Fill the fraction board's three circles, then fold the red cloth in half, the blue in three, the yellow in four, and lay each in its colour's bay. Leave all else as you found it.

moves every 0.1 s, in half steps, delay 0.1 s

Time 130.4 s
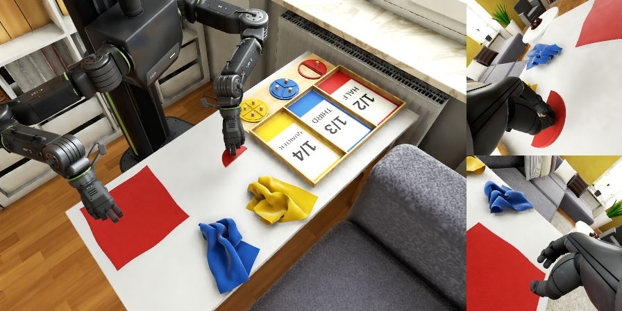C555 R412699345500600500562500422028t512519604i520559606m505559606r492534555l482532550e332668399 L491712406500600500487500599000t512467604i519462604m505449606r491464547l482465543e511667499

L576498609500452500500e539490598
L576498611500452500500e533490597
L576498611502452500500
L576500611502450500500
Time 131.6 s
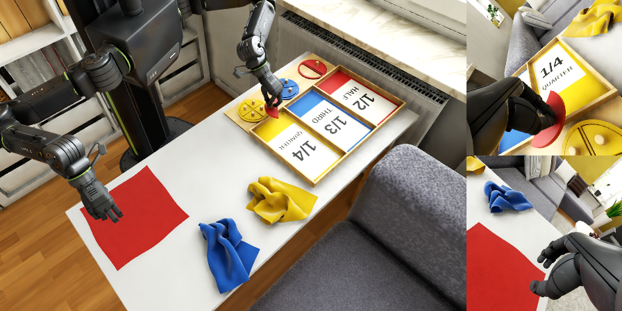C555 R412699345500600500562500422028t512519604i520559606m505559606r492534555l482532550e332668399 L526712454500600500422500563000t512467604i519462604m505449606r491464547l482465543e521659542

L576498611502450500500e485474574
L574498611502450500500e482472568
L576498611502450500500e480474566
L576500611502450500500e479482561
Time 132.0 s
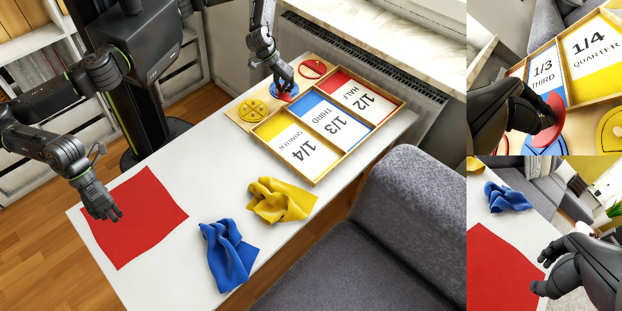C555 R412699345500600500562500422028t512519604i520559606m505559606r492534555l482532550e332668399 L537712471500600500408500540000t512467604i519462604m505449606r491464547l482465543e519654554

L576500609500452500500t502491497i499503498m500510495e479492561
L574500609500452500500e478488555
L574498609500452500500e479490549
L574500609502452498500i499502499m500511495e480494545
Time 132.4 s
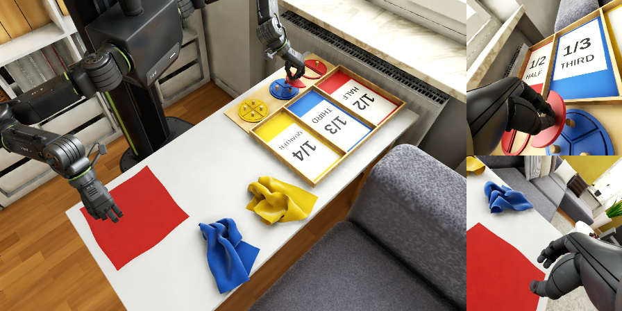C555 R412699346500600500562500422028t512519604i520559606m505559606r492534555l482532550e332668399 L549712487500600499401500516000t513468604i519461604m505450606r491464547l482465543e516652564

L569502602502456498500e483504540
L563508590502462498500e486508532
L554518575500470500500
L543528556500480500500
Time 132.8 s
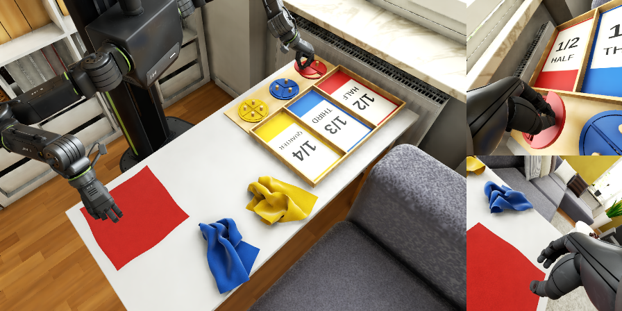C555 R412699346500600500562500422028t512519604i520559606m505559606r492534555l482532550e332668399 L559713502500600500400500493000t513468604i519462604m505450605r491464547l482465543e513652571

L535534543500488500500
L528536536500492498500
L523532529
L518526522
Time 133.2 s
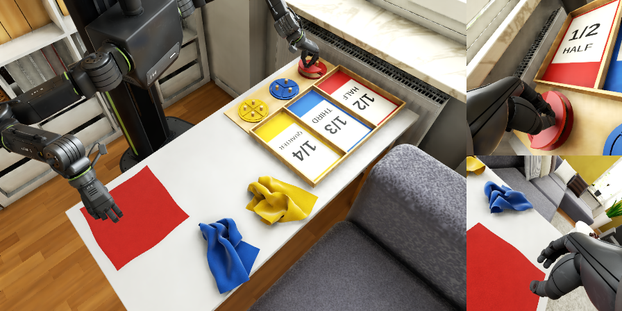C555 R412699346500600500562500422028t512519604i520559606m505559606r492534555l482532550e332668399 L565718509500600500401500486000t513468604i519462604m505450605r491464547l482465543e512654573

L512516514500498500500
hold
hold
L500500502
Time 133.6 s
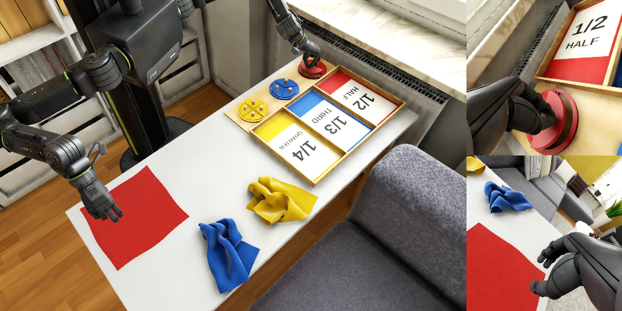C555 R412699346500600500562500422028t512519604i520559606m505559606r492534555l482532550e332668399 L567721511500600500401500485000t513468604i519462604m505450605r491464547l482465543e512656574

hold
Lt499491497m500509496
hold
hold
hold
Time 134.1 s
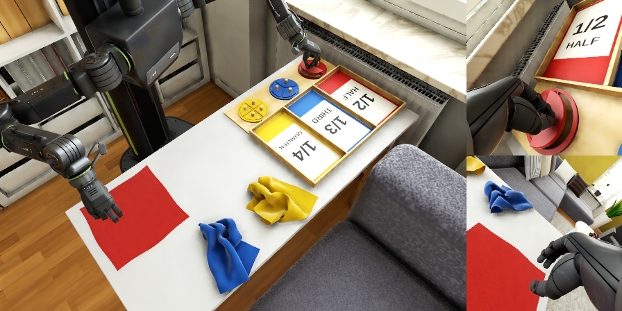C555 R412699346500600500562500422028t512519604i520559606m505559606r492534555l482532550e332668399 L567721511500600500401500485000t513468604i519462604m506450605r491464547l482465543e512656574

hold
hold
L498500500
hold
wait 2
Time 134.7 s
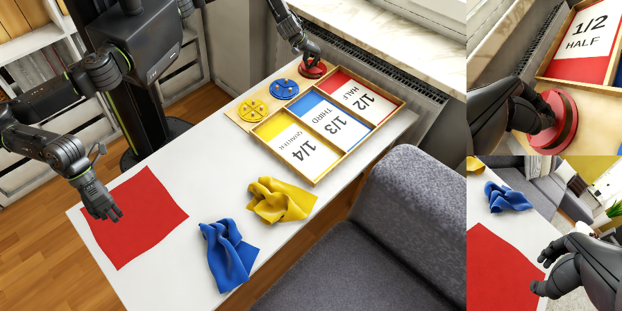C555 R412699346500600500562500422028t512519604i520559606m505559606r492534555l482532550e332668399 L567721511500600500401500485000t513468604i519462604m506450605r491464547l482465543e512656574

L498498502500502498500
L498500502
L496502499500506498500
L496504499500510498500
L494506497500512498500
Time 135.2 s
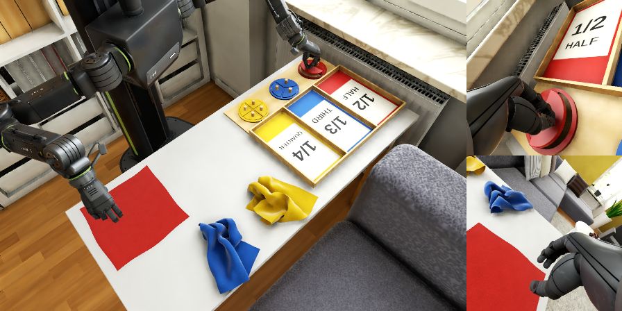C555 R412699346500600500562500422028t512519604i520559606m505559606r492534555l482532550e332668399 L567721511501600500401501486000t513468604i519462604m506450605r491464547l482465543e512656574

L494506499500512498500
L494504499498512498500
L496504499
hold
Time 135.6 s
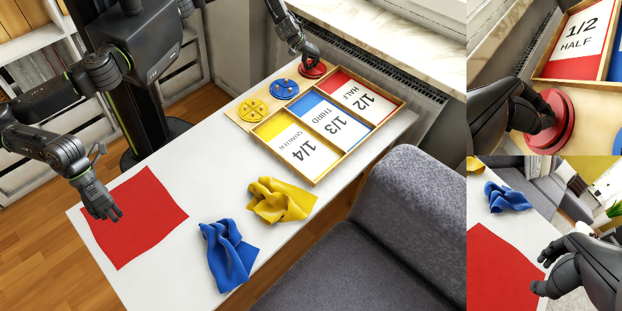C555 R412699346500600500562500422028t512519604i520559606m505559606r492534555l482532550e332668399 L566722510502600500400502492000t513468604i519462604m506450606r491464547l482465543e511657575

hold
hold
hold
hold
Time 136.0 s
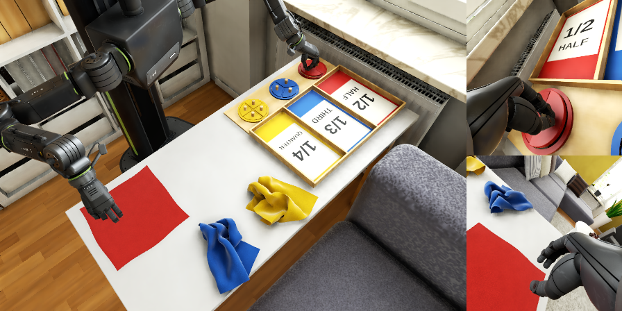C555 R412699346500600500562500422028t512519604i520559606m505559606r492534555l482532550e332668399 L566722510502600500400502494000t513468604i519462604m506450606r491464547l482465543e511657575

L498502502
L498504502
L498508502
L500508502
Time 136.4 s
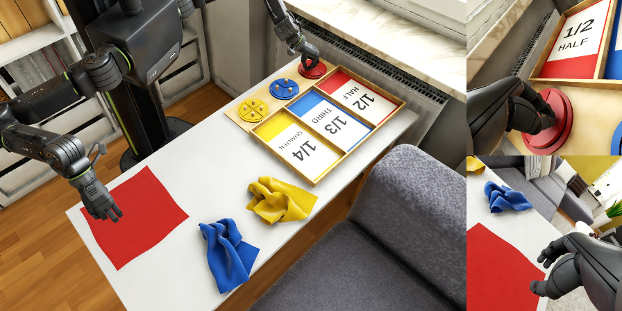C555 R412699346500600500562500422028t512519604i520559606m505559606r492534555l482532550e332668399 L566723510502600500400502494000t513468604i519462604m506450606r491464547l482465543e511657575

L500508502
L500506500
hold
hold
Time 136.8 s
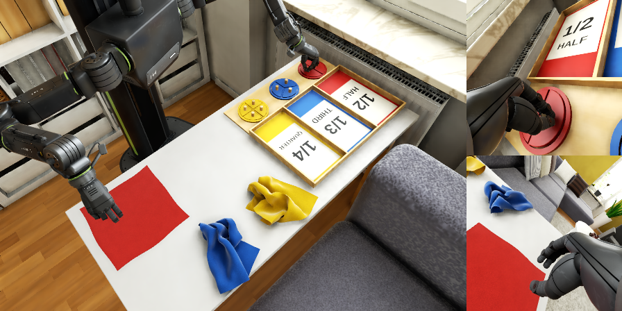C555 R412699346500600500562500422028t512519604i520559606m505559606r492534555l482532550e332668399 L566724510502600500400502494000t513468604i519462604m506450606r491464547l482465543e511658575

hold
Lt500493498i500501500m499508497
Lt500498499i500501500m500503499
Lt500501500i500499500m500499500
Lt500501500i500498500
Lt500501500i500497500m500498500
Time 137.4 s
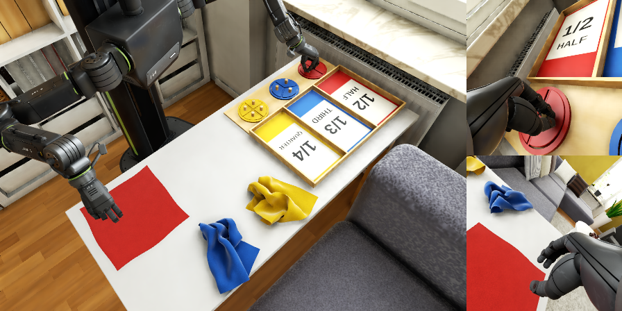C555 R412699346500600500562500422028t512519604i520559606m505559606r492534555l482532550e332668399 L566724510502600500400502494002t512470605i519462604m505449606r491464547l482465543e511658575

Lt500502500i500496500m500498500
Lt500505500i501492501m500495500r500501501l500500501
Lt500510500i500487501m500490499r500501504
Li501485501m500492499r500501503l501502504
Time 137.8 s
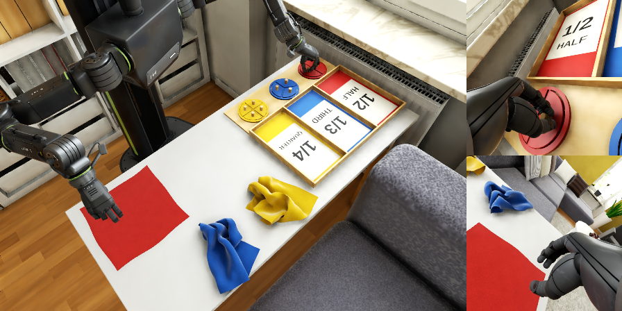C555 R412699346500600500562500422028t512519604i520559606m505559606r492534555l482532550e332668399 L566724510502600500400502494008t512472605i519457604m505446606r491464547l481465543e511658575

Li501488501m500497500r500501505l500501503
Lm500501500l501501504
Lr500501504l501501503
Lr500500502
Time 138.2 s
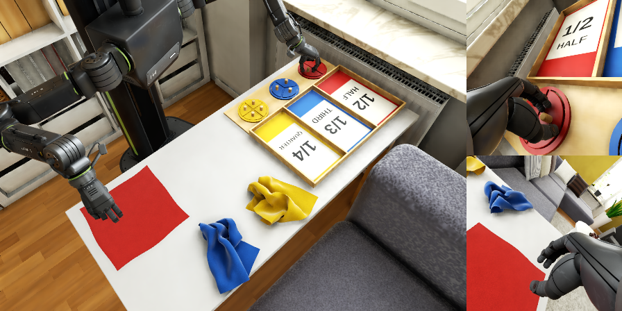C555 R412699346500600500562500422028t512519604i520559606m505559606r492534555l482532550e332668399 L566724510502600500400502494027t512480605i520441605m505440605r491466553l482467547e511658575

Li500499500
Lr500500501l500500501
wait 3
L498498502
L498490502
L498480502
L500464502e495482505
L500452502
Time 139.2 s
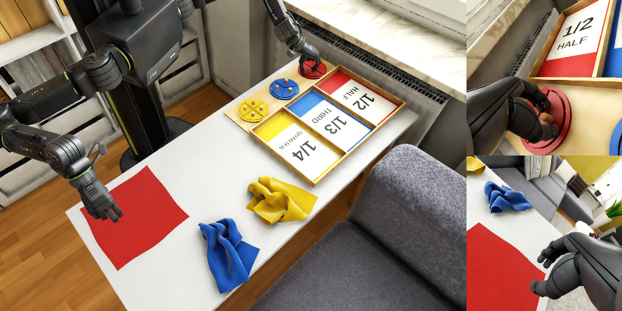C555 R412699346500600500562500422028t512519604i520559606m505559606r492534555l482532550e332668399 L566723510502600500400502494028t512481605i520440605m505440605r491466556l482467550e511658575

L500452502
L498458502
L498472502
hold
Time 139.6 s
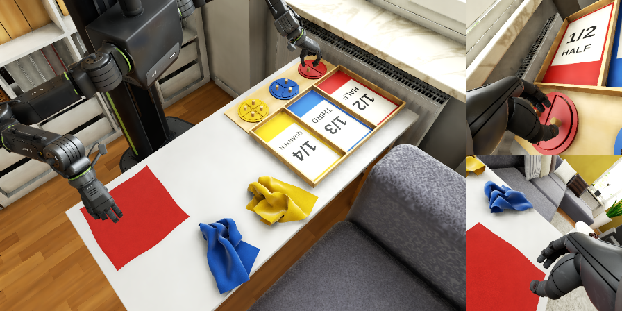C555 R412699346500600500562500422028t512519604i520559606m505559606r492534555l482532550e332668399 L566717510502600499400502494028t512481605i520440605m505440605r491466556l482467550e510655576

L500492500
hold
hold
hold
